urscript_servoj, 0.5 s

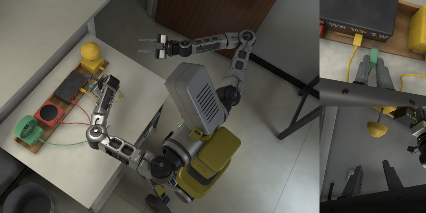R joints 115 71 -116 127 22 -23 -133, 513 -168 282, 83 52 -23, -56 67 -49, 40. L joints 81 16 -95 76 -130 71 -100, 607 73 49, 54 10 -84, 19 -98 0, 15. Torso joints 330. Base. Camera -14 519 1516, 19 -38 -91, -74 -66 12
servoj([1.9998, 1.2329, -2.0271, 2.2206, 0.3860, -0.3997, -2.3285]) # right
rq_move(163) # right
servoj([1.4073, 0.2876, -1.6615, 1.3219, -2.2677, 1.2477, -1.7514]) # left
rq_move(221) # left
set_torso([0.330])
set_base([0.000, 0.000, 0.0000])

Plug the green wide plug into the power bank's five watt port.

servoj([1.3885, 0.2549, -1.6655, 1.2218, -2.2660, 1.1930, -1.7964]) # left
rq_move(255) # left
